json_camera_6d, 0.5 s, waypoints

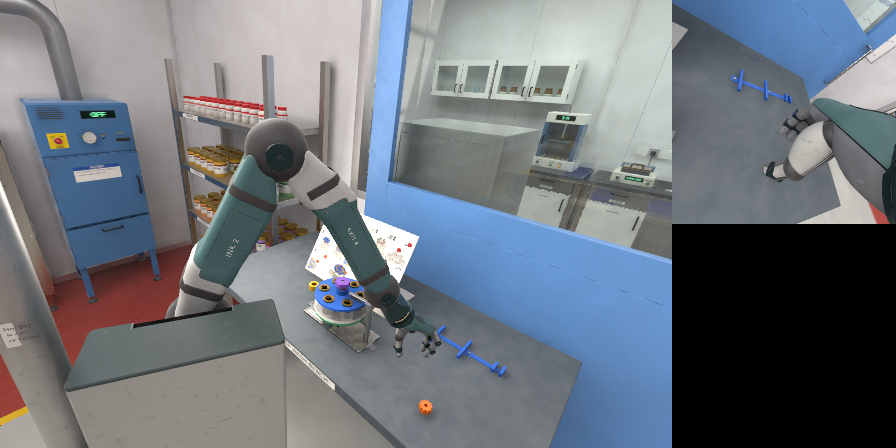R 189 314 797, -6 90 43, 97 -4 22, 51, tips 15 14 125, 21 80 125, 4 80 125. Base. Camera 729, 5 -91 -40
{"arm": {"position": [0.189, 0.314, 0.797], "rotation": [-0.215, -0.429, 0.878, 0.975, -0.035, 0.221], "gripper": 0.051, "thumb": [0.015, 0.014, 0.125], "index": [0.021, 0.080, 0.125], "middle": [0.004, 0.080, 0.125]}, "base": [0.000, 0.000, 0.000]}

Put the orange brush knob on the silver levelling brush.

{"arm": {"position": [0.221, 0.417, 0.772], "rotation": [-0.117, -0.405, 0.907, 0.992, -0.001, 0.127], "gripper": 0.051, "thumb": [0.015, 0.014, 0.125], "index": [0.021, 0.080, 0.125], "middle": [0.004, 0.081, 0.125]}, "base": [0.000, 0.000, 0.000]}
